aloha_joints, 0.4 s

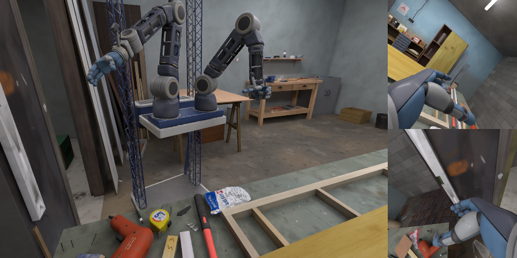R joints 66 -21 2 145 81 6 10, 410 -447 420, 87 -26 -42, -43 -81 -39, 70, tips 13 0 105, 18 81 106, 3 84 105, -10 83 102. L joints 31 31 14 139 -64 -85 92, 622 62 343, 14 -99 4, -98 -15 -11, 61, tips 13 11 103, 13 -89 104, 5 -37 63, -8 -34 56. Torso joints 588. Camera 1097 -536 452, -79 51 -34, 55 84 0
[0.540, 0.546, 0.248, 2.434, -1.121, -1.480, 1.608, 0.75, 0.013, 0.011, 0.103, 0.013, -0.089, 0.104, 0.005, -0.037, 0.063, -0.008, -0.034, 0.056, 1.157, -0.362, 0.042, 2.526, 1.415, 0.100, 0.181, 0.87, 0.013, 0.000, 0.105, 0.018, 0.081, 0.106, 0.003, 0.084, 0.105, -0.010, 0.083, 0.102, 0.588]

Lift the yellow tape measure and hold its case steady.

[0.541, 0.546, 0.248, 2.434, -1.121, -1.480, 1.608, 0.75, 0.013, 0.010, 0.103, 0.014, -0.089, 0.104, 0.005, -0.037, 0.063, -0.009, -0.033, 0.056, 1.040, -0.013, 0.265, 2.358, 1.699, -0.286, 0.385, 0.92, 0.013, -0.005, 0.105, 0.018, 0.083, 0.105, 0.003, 0.083, 0.105, -0.011, 0.083, 0.102, 0.588]
